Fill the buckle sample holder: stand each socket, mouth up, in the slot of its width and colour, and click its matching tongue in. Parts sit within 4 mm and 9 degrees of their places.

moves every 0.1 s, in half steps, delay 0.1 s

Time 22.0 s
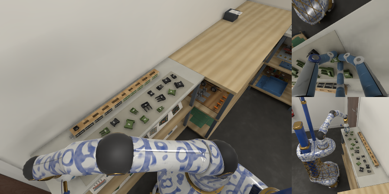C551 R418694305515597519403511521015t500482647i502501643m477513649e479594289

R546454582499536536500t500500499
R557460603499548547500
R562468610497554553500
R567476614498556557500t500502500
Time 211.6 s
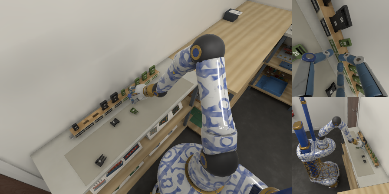C551 R472682410443571542516460590023t500471646i502501643m476514647e541569353

R493504477467498456500
R491506477469500456500
R486506474469502454500
R486508474467504452500
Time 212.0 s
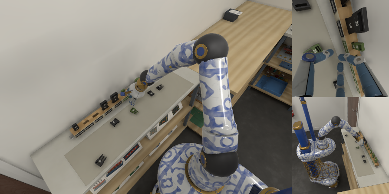C551 R472684404467592522506479598023t500471646i502501643m476514647e541572356

R486512474467508452500
R484516474467510454500e432562536
R487518478472512458500e436570535
R489522481476512463500e441570529
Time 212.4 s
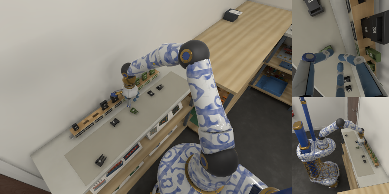C551 R470686397499600499507501600023t500471646i502501643m476514647e529583363

R494524487484510474500e448556518
R497524492490508483500e465540511
R499514496
hold
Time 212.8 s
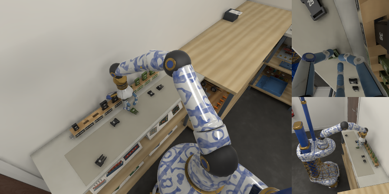C551 R469691395515598488514509599023t500471646i502501643m476514647e523591366

R500500498500500500500
hold
R498502500
R502504498
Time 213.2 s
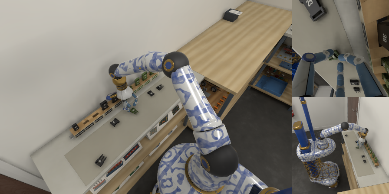C551 R469691394516598487515510598023t500471646i502501643m476514647e522592366

R503506495
R506508497
R504510499
R500512500
